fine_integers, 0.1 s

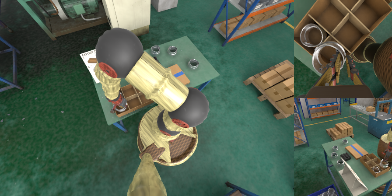R 369 113 150, 5 -10 -99, -86 -51 2, 15. Base. Camera 23 158 1020, 30 -25 -92, -62 -78 0
36855,11264,14980,26723,-15104,1399,1523,0,0,0

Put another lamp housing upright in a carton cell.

36835,11407,14754,26787,-15309,1441,40,-4,0,0
